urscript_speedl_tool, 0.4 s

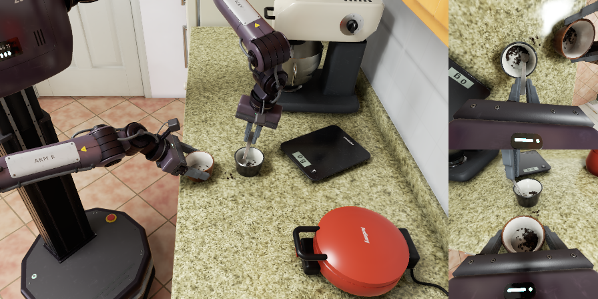R -54 727 729, 75 62 23, 30 0 -96, 83. L 87 682 789, -15 99 6, -96 -16 24, 11. Camera 762, 1 68 74, 100 -2 0

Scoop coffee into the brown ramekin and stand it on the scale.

speedl(in_tool([0.000, 0.000, 0.000, 0.00, 0.00, 0.00]), a=5) # right
rq_move(93) # right
speedl(in_tool([0.005, 0.020, 0.007, -0.09, 0.18, -0.70]), a=5) # left
rq_move(255) # left
